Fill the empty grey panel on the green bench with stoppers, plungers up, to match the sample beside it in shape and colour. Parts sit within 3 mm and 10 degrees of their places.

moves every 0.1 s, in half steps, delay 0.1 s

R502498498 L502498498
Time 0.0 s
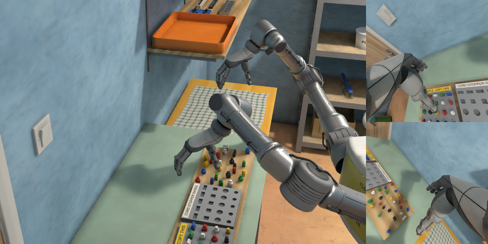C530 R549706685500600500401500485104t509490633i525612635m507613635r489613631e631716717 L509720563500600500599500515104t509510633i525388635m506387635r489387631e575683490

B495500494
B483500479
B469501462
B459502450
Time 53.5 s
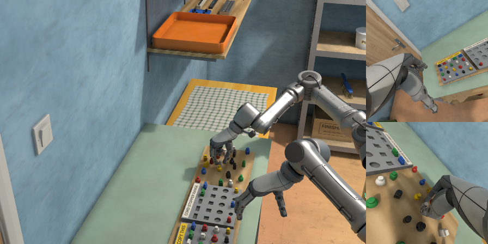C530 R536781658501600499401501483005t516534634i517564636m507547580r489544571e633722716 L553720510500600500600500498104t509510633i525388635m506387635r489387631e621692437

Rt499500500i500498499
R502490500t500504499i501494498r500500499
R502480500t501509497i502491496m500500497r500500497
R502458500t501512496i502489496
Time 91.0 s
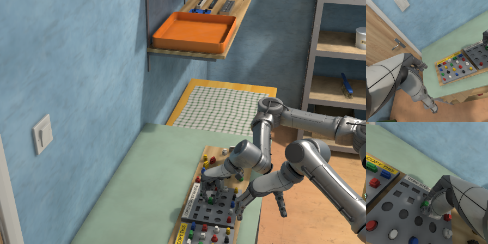C530 R523780596496599491404498528003t516536634i517563635m507548567r489546560e586733676 L553720510500600500600500498104t509510633i525388635m506387635r489387631e621692437

R502498500t501508498i501492498
Rt500502499i500498499
Rt500499500i500501500
hold
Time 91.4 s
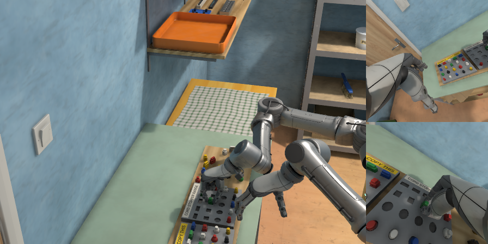C530 R523780595496599491404498528005t516535634i517564636m507548567r489546560e586733676 L553720510500600500600500498104t509510633i525388635m506387635r489387631e621692437

Rt500499500i500501500
Ri500501500
Rt499497500i499503500
Rt499493500i499507500m500500502r500499504
Rm500499507r500499506
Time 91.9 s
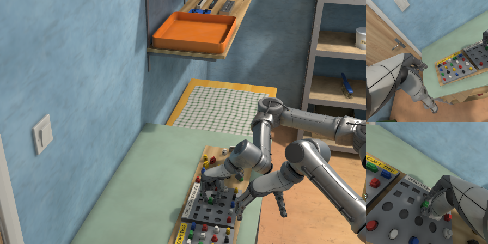C530 R523780595496599491404498528009t516533634i517567636m507548567r489546560e586733676 L553720510500600500600500498104t509510633i525388635m506387635r489387631e621692437

Rt499495500m500499505r500499507
Rt499497500m499499508r500499506
Rr500498505
Rm499500505
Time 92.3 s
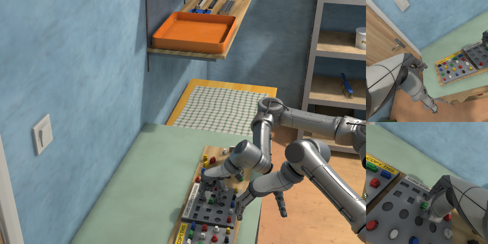C530 R523780595496599491404498528017t515527634i516573636m507547575r489544569e586733676 L553720510500600500600500498104t509510633i525388635m506387635r489387631e621692437

hold
Rm500500502r500500501
Rt500500501m500500502
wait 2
R502492502
